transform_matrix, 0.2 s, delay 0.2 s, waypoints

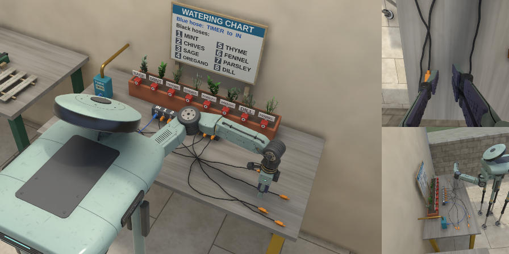R 519 -483 67, 1 0 -100, 100 1 1, 26. Base. Camera -541 -540 1320, 69 26 -67, 40 -91 6
matrix: -0.015 1.000 0.005 0.519 1.000 0.015 0.003 -0.483 0.003 0.005 -1.000 0.067; gripper: 0.026
base: 0.000 0.000 0.000

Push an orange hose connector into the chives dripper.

matrix: -0.015 1.000 0.002 0.519 1.000 0.015 0.003 -0.482 0.003 0.002 -1.000 0.066
base: 0.077 -0.040 0.145
